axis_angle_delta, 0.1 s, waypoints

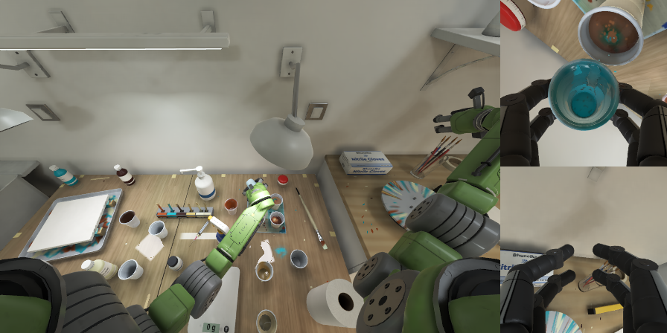R 626 -702 518, 79 -36 -50, -10 -88 47, 22, tips 18 -19 146, 18 19 146, -18 19 146, -18 -19 146. L 603 -23 139, 73 8 -68, -48 77 -42, 47, tips 19 32 146, 18 -31 146, -18 -29 146, -18 30 146. Base. Head 0 48. Camera 112 -3 848, 67 0 -74, 0 -100 0

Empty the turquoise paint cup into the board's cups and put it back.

right position: 0.0 0.0 0.0; rotation: 0.73 -0.02 -0.68 0.2; gripper: 2.1; thumb: 0.0 0.0 0.0; index: 0.0 0.0 0.0; middle: 0.0 0.0 0.0; ring: 0.0 0.0 0.0
left position: 1.0 0.5 1.1; rotation: -0.50 0.87 -0.02 25.0; gripper: 3.2; thumb: 0.0 -0.2 0.0; index: 0.0 0.6 -0.1; middle: 0.0 0.5 -0.1; ring: 0.0 -0.4 -0.1
base: -0.1 0.0 0.0
head: 0.2 -0.1
